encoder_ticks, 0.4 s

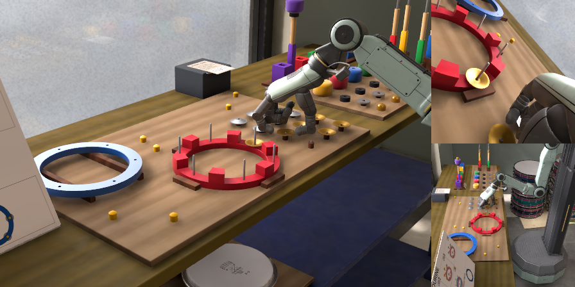R joints 0 -1 120 16 -85 -24, 525 78 802, 0 0 -100, 88 47 0, 28, tips 22 24 129, 22 89 131, 8 52 89, -13 48 80. Torso joints 595. Camera -97 1175 1320, 55 -74 -40, -80 -60 1
2042,2033,3412,2233,1079,1772,28,22,24,129,22,89,131,8,52,89,-13,48,80,595

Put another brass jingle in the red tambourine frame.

2042,2034,3412,2233,1079,1772,20,22,29,129,23,83,131,8,52,89,-13,48,80,595
